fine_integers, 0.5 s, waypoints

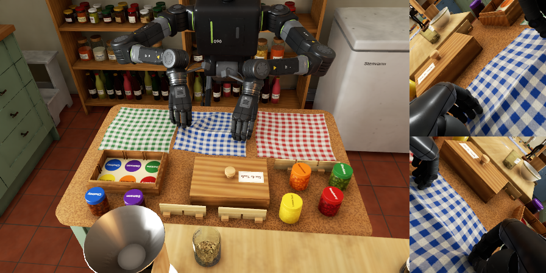R 610 -115 898, 1 0 -100, 97 24 1, 0, tips 13 51 120, 21 54 125, 4 57 124, -13 52 122, -28 53 109. L 626 73 876, 3 -1 -100, -96 29 -3, 43, tips 15 -18 124, 21 -76 126, 4 -75 125, -12 -76 122, -27 -78 109. Base. Camera 1469 63 1590, -75 -10 -66, -10 99 -3
61040,-11481,89763,19324,24669,49,0,1340,5105,12029,2131,5419,12504,413,5702,12425,-1256,5189,12168,-2791,5314,10916,62561,7252,87607,-18619,25037,-363,4262,1482,-1790,12434,2111,-7560,12568,399,-7545,12534,-1241,-7587,12184,-2730,-7756,10932,0,0,0

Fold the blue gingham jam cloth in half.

61024,-11499,89810,19323,24658,53,0,1848,6900,11029,1984,3890,11814,444,5129,12192,-1257,5228,12170,-2782,5310,10917,62465,7268,87181,-18612,25029,-396,4275,1598,-1810,12431,2107,-7567,12565,403,-7553,12530,-1237,-7594,12180,-2726,-7775,10931,-8,1,0
